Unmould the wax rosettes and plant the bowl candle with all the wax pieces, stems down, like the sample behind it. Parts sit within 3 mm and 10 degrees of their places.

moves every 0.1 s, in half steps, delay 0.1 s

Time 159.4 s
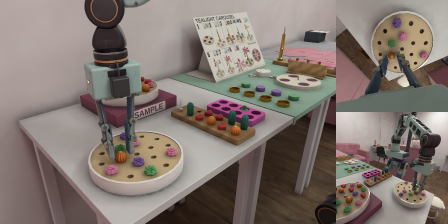C524 R474573376500600499588500548031e554469386

R563454560483474489500
R579470573478468485500
R585480577478466483500
R589486582479464478500e525498580
R589492582480462477500e518512573
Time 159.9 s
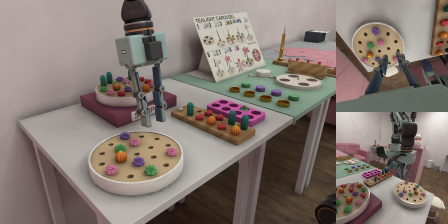C524 R493564394515598485572500570031e562458403

R589496582480462477500
R590498581482462476500
R590502581485462473500
R590506581487462472500
R592510582489462470500
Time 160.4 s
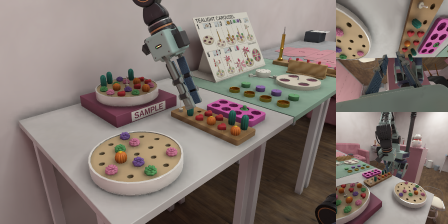C524 R515563414539589479546501589031e566462419

R595510581491462470500
R591514576494462469500
R594518579495460468500
R591522576497462469500
R580524567499466473500e500522514
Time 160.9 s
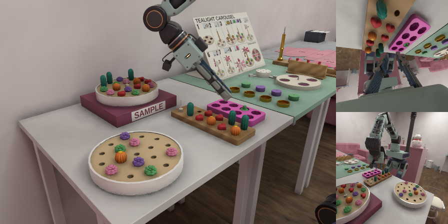C524 R543566438570571493509501600031e566469425

R569526554501470477500
R553528543502478482500
R537526530503484488500
R520522516502490494500
R508514506
